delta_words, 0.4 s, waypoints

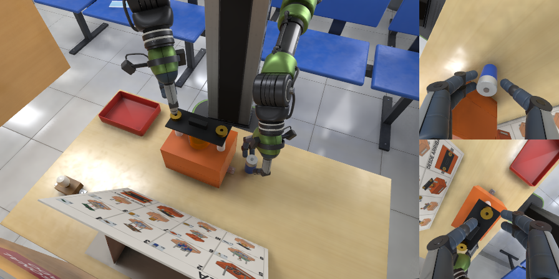R -102 459 435, 0 100 0, -28 0 96, 40, tips 0 -29 146, 12 28 146, -12 28 146. L 112 644 366, -19 98 4, 28 9 -96, 40, tips 0 28 145, 12 -28 146, -12 -29 146. Base. Camera 693, -1 82 57, 100 2 0

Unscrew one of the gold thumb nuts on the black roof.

R right 0 close 1t500500499i500500500m500500500 L left 1 up 16 open 4t500502500i500499500m500499500
